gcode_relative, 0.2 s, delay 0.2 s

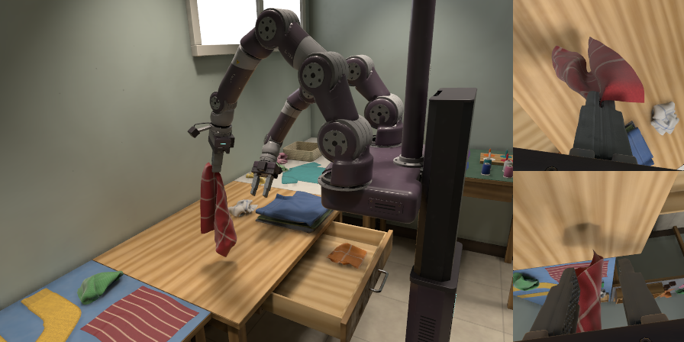R 473 -44 987, -6 67 -74, -100 -9 0, 41. L 503 152 1147, 27 -2 -96, 75 -62 22, 2. Base. Camera -198 959 1485, 53 -79 -32, -84 -54 -7

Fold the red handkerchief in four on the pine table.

T2 G91 G1 X1.6 Y-0.8 Z-0.3 A2.5 B-2.7 C-4.5 S5.1
